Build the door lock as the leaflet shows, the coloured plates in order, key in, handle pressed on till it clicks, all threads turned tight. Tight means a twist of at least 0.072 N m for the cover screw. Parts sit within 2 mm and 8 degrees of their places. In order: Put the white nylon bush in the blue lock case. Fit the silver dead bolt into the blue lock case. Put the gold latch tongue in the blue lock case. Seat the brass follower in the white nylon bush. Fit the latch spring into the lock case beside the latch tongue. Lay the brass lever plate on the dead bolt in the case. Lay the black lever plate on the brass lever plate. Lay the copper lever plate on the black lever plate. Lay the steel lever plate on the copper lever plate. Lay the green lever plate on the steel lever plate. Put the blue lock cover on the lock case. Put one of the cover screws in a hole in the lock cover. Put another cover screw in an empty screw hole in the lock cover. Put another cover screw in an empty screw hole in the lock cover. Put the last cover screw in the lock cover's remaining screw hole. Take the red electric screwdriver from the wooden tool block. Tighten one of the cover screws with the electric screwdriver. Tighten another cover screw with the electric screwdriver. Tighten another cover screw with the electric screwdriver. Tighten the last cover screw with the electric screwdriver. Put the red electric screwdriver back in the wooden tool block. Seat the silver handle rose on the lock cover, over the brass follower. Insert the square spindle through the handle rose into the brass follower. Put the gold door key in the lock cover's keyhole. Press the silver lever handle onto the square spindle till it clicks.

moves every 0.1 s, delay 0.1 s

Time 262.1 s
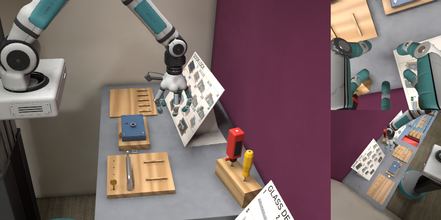C532 R514675537499600500591501542075t500450647i541487647m525535647r475535647l460487647e442541522

R530482475500533500500t500501499i497501499m498498499r502497499l503501499
R530483474499532500500t500508498i487504496m492489496r508489496l512504496
R532485474499532499500t500502500i499500500m499499500r500499500l501500500
R533487474500533499500t500504501l498499501
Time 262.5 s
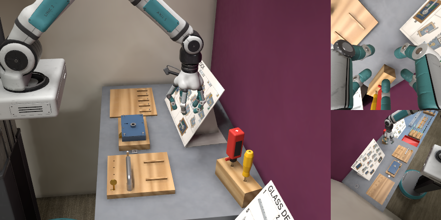C532 R527667527499600500600501495058t500458646i533489645m520528645r480528645l468490645e446544517

R534489473500533500500t500503500i499500500m499499500r501499500l501500500
R535491471500533500500t500502500i503499500m502502500r499502500l497499500
R537495470500532499500m501502500r499502500
R538497469500532499500i503499501
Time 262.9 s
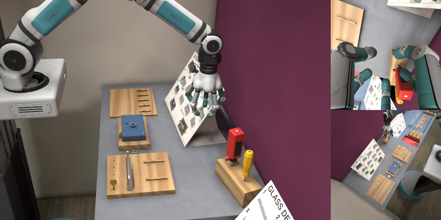C532 R542663515499600500585501448058t500461646i535489646m522529646r479529646l466489646e453550512

R538499469499531499500
R537499470499528499500
R534500473500524499500
R529502476500520499500
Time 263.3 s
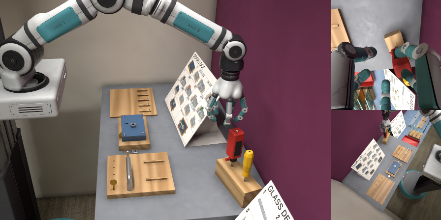C532 R558663502499600500555500417061t500461646i537488647m522531646r477531646l463488646e462562506

R521506482500514499500
R514508488500508499500
R507505494500504500500
hold
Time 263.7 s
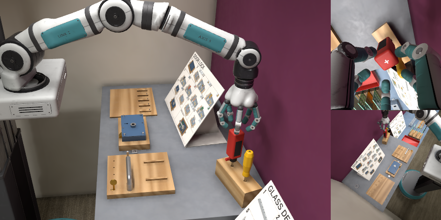C532 R567666495499600500539500408061t500461646i537488647m522531646r477531646l463488646e469574503

hold
hold
hold
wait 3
R498499500
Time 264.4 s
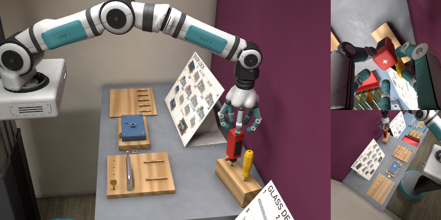C532 R567666495499600500539500408061t500461646i537488647m522531646r477531646l463488646e469576502

hold
hold
R499499500
R500507500
R501521500500501499500
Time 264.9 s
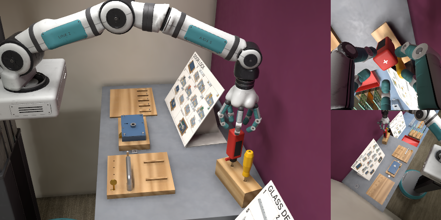C532 R567666495499600500539500408061t500461646i537488647m522531646r477531646l463488646e469575502

R500534499
R499540499
R499540499
R499535500
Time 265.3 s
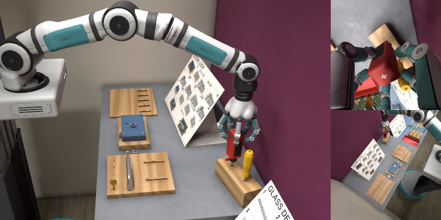C532 R568679495500600500538500407061t500461646i537488647m522531646r477531646l463488646e472581502

R499528500
R499520500
R499512499
hold
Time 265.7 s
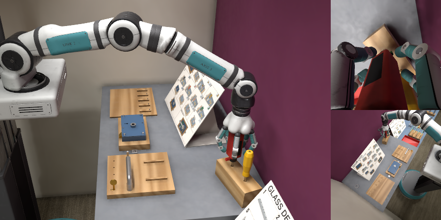C532 R568692495500600500538500407061t500461646i537488647m522531646r477531646l463488646e474589502

hold
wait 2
Rt500501500i498501499m500499500r501499500
Rt500505500i495502499m498496500r503496500l504501500
Ri495502500
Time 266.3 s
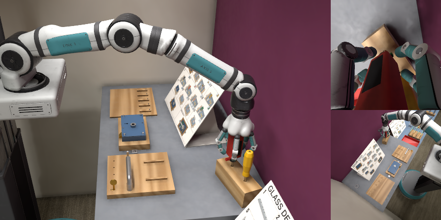C532 R568693495500600500538500407061t500461646i537488647m523531646r477531646l463488646e474590502

Rt500505500m497497500r503496500
Rt500505500i496501500m497497500r503496500l503501500
Rt500505500i495501500m497497500r503496500l503501500
Rt500505500i495501500m498496500r503496500l503501500
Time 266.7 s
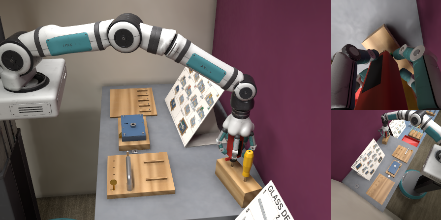C532 R568693495500600500538500407050t500468646i532490647m520527646r481527646l467489646e474590502

Rt500502500i496501500m498496500r499500500l503501500
Rt500499500i495502500m501500500r499500500l503501501
Ri495502500m500501500l503501501
Ri500501500l504502501
